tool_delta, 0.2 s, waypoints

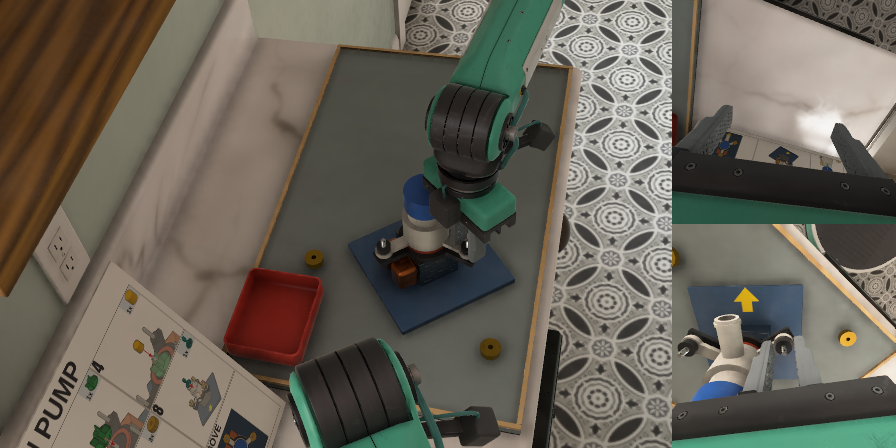R 71 876 650, 1 100 0, 57 -1 -82, 23. L -46 770 287, 0 100 0, -11 0 -99, 110. Base. Camera 980, -8 78 62, 99 10 0

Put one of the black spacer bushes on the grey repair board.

R500500500500500500477 L500500500 B500500500
